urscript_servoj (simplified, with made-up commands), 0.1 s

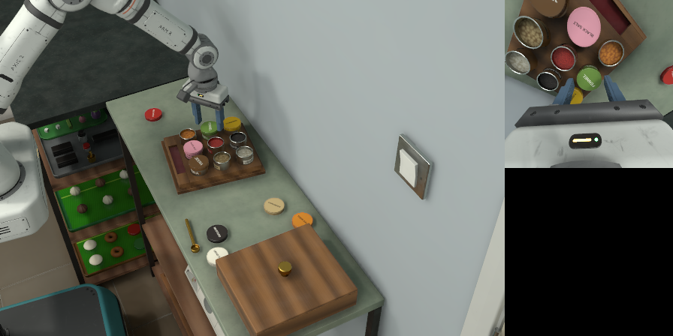R joints -6 41 98 0 40 -36, 620 61 74, 1 0 -100, -68 73 -1, 57. Torso joints 544. Base. Camera 319 -1281 1186, 22 70 -68, 94 -33 -4
servoj([-0.1093, 0.7128, 1.7138, -0.0044, 0.7065, -0.6370])
rq_move(123)
set_torso([0.544])
set_base([0.000, 0.000, 0.0000])

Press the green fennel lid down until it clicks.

servoj([-0.1077, 0.7130, 1.7153, -0.0033, 0.7037, -0.6388])
